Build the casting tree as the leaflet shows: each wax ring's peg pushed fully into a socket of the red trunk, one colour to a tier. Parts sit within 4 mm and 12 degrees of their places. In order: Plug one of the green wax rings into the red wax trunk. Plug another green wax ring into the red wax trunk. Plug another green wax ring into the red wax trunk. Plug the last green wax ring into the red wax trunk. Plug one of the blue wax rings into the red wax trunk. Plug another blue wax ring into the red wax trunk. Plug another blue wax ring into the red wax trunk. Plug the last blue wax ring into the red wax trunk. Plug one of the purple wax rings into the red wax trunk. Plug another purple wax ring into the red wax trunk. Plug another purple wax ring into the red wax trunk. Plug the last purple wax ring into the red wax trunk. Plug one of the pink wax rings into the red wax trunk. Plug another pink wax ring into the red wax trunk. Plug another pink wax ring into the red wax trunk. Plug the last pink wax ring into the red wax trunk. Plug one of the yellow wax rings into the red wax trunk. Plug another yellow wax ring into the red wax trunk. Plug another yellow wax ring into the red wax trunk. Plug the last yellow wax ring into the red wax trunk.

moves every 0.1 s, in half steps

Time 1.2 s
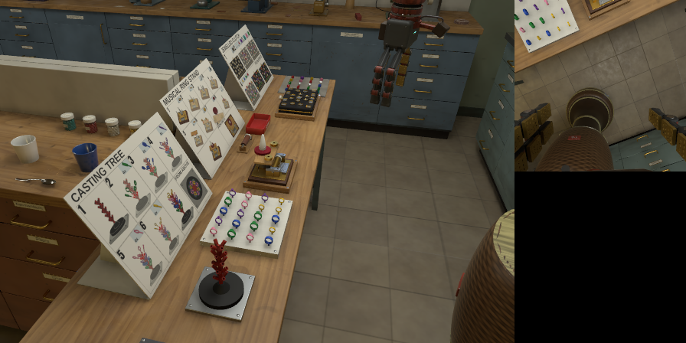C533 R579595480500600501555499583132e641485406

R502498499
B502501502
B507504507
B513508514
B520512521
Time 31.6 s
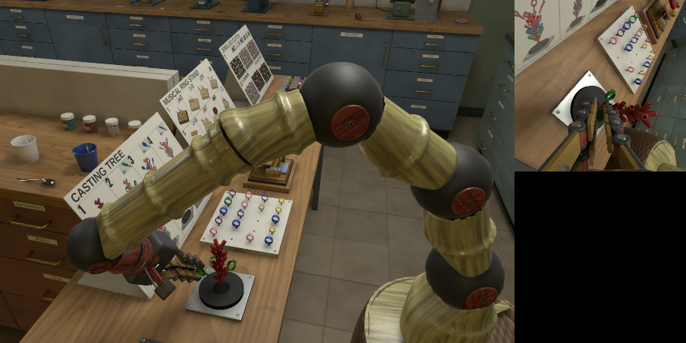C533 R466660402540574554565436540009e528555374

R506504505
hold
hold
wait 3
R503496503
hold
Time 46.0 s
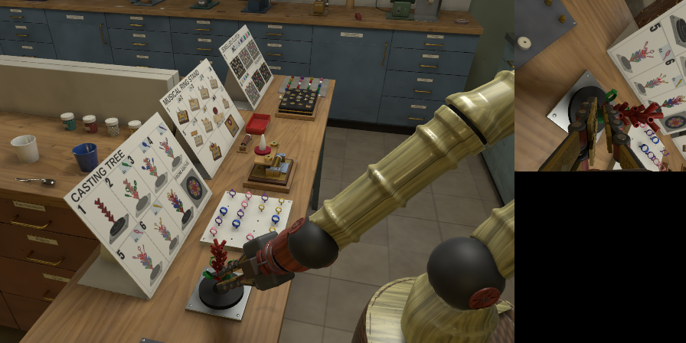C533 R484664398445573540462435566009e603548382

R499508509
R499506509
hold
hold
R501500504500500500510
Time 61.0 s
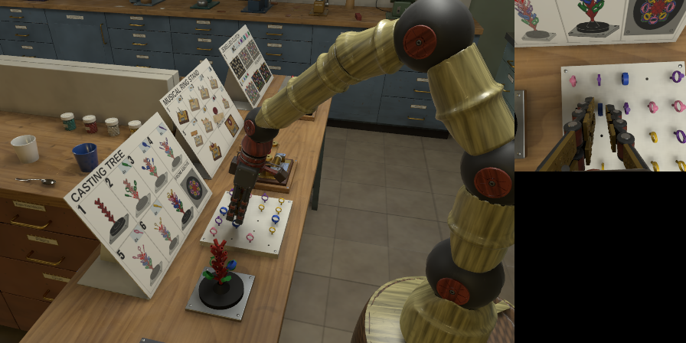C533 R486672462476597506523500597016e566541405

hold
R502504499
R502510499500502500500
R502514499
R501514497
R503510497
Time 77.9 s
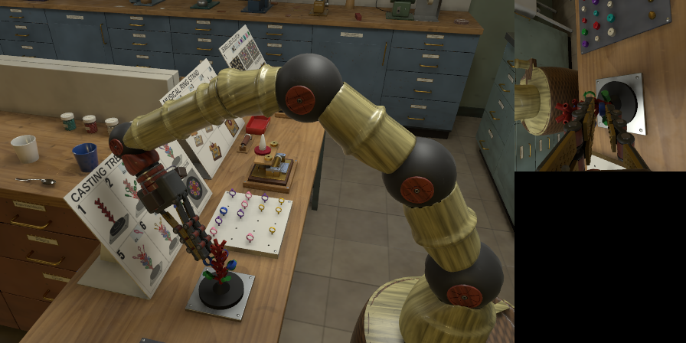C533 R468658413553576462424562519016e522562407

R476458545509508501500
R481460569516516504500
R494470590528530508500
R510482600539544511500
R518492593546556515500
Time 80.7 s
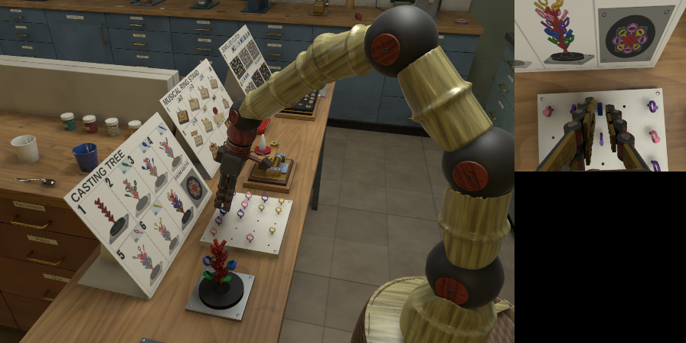C533 R476672475476597506524500597016e558546414

hold
hold
R501502497
R499508498
R499514498
R501514497
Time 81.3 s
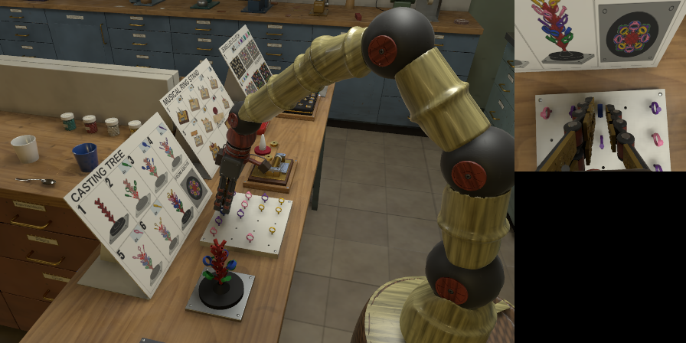C533 R476674475476597506524500597016e557547414

R503508497
R504502499
R502498499
hold
R501498497500500500484
hold
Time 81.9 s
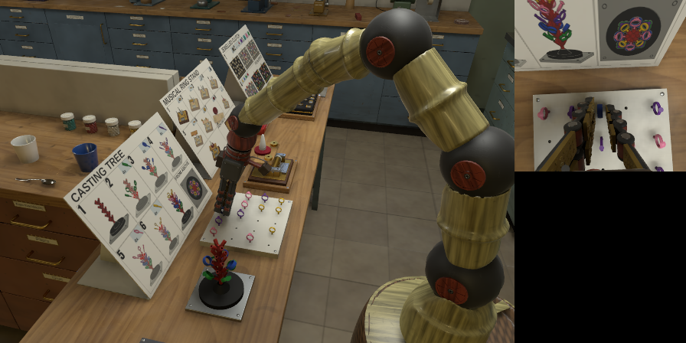C533 R476676475476597506524500597016e557547415

hold
hold
hold
hold
hold
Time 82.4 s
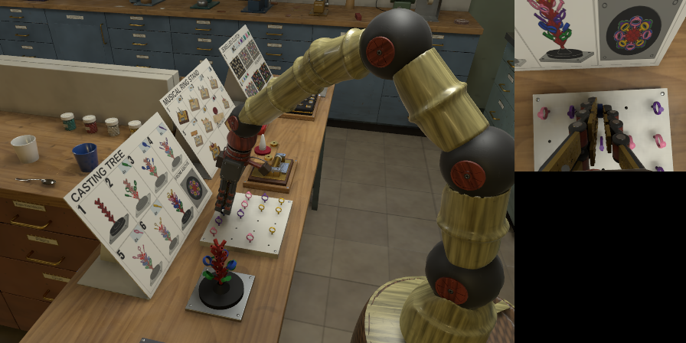C533 R476676475476597506524500597008e557548415

hold
hold
hold
R501490497
R501484497
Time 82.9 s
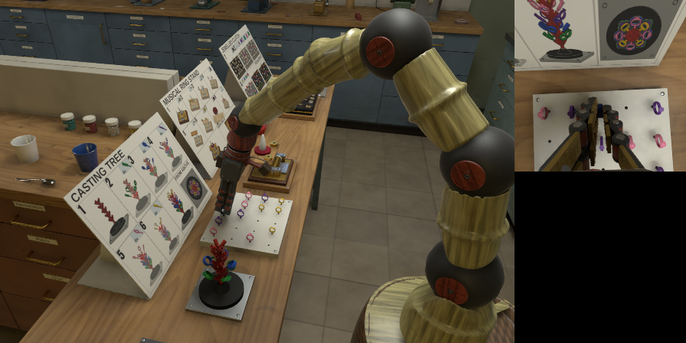C533 R476676475476597506524500597007e557547415

R501468497
R500454492502500499500
R492436473504500499500
R483426451506500498500
R476426422510498497500
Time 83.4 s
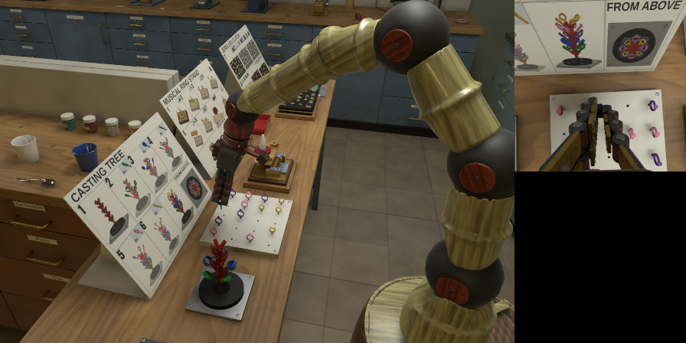C533 R475663470477597508524497597007e561543408

R472436402515498495500
R468450390524500495500
R469460386527500494500
R473472385531500492500
R475478384536500493500
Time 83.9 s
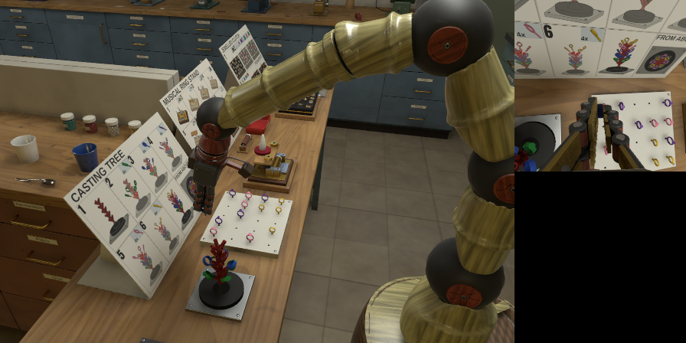C533 R467651443481594529522475594007e567538391

R478486381539500492500
R479490379539500492500
R485496377536500493500
R494500380531500492500
R512506390524500495500
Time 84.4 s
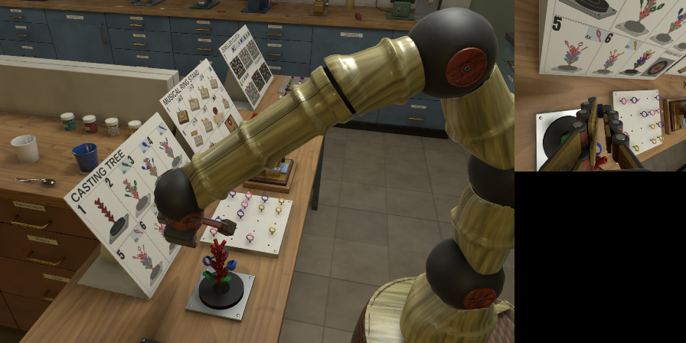C533 R462650411487580559520444581007e560540378

R527508406517500495500
R552516432510500497500
R566520457505502496500
R564522484501502497500
R551522501501502497500e508496498
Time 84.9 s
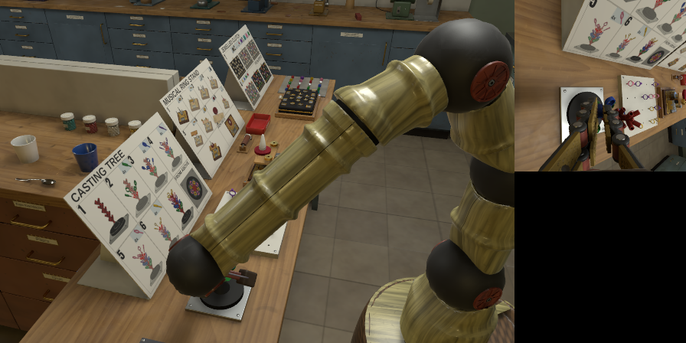C533 R473654394488574567518435574007e563541371

R530518510e499498498
R513510509e493500498
R504504507e493502498
Re496502499
hold
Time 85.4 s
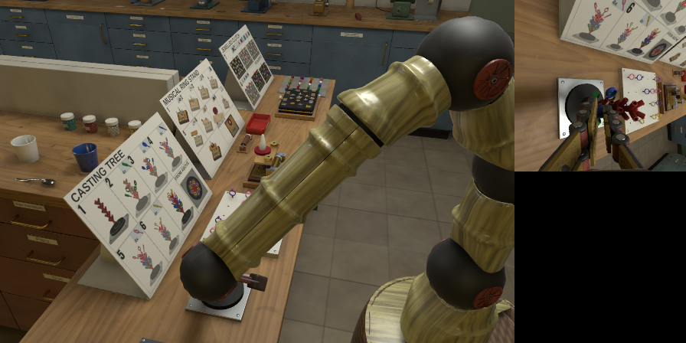C533 R477657395490574567518435574007e563541372

hold
hold
R503498501
R503498503
R504498505
hold
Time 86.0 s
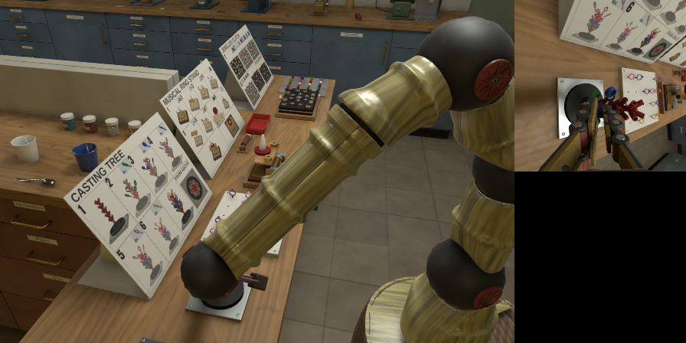C533 R477657396490574567518435574007e563541372

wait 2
R503498501
R503500503
R504502505
R504502507
R504502507
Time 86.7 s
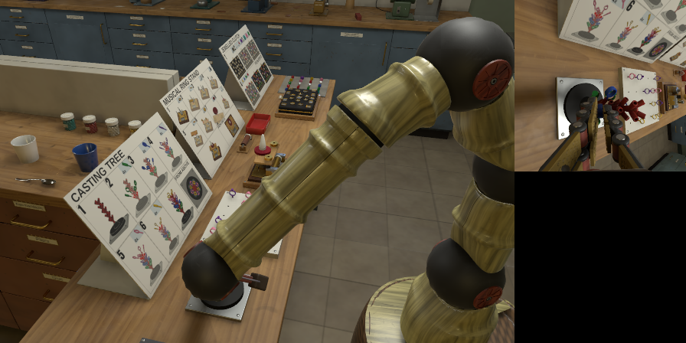C533 R477658397490574567518435574007e563541372

R504502505
hold
hold
hold
R504502505
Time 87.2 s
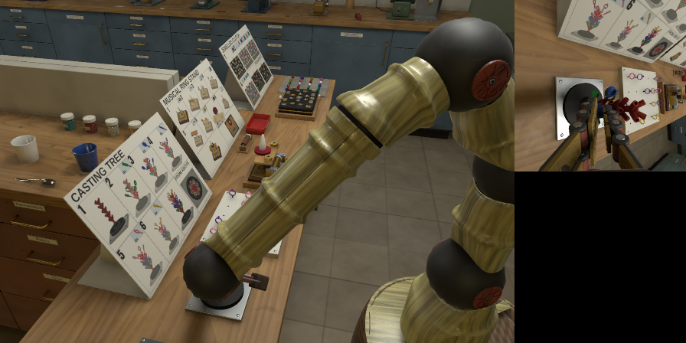C533 R477658397490573567518435574007e563541372

R505506509
R505508511
R505506509
hold
hold
R503500503500500500510
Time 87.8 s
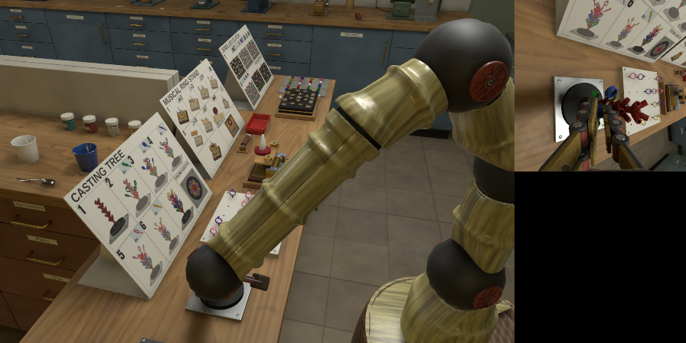C533 R478660399489573567518435574007e562542372

R503498501500500500509
hold
hold
hold
hold
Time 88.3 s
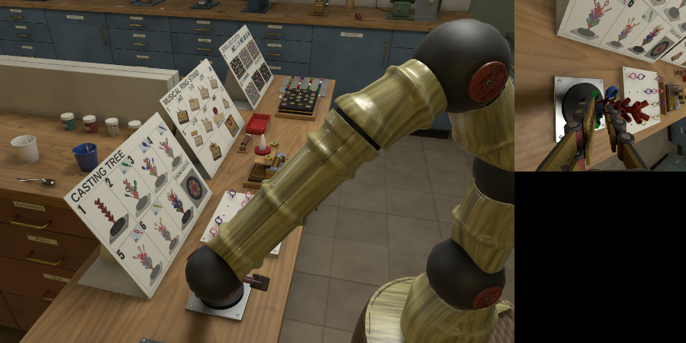C533 R478660398489573567518435574016e562542372

hold
hold
R501492497
R500486492
R491472486498500501500
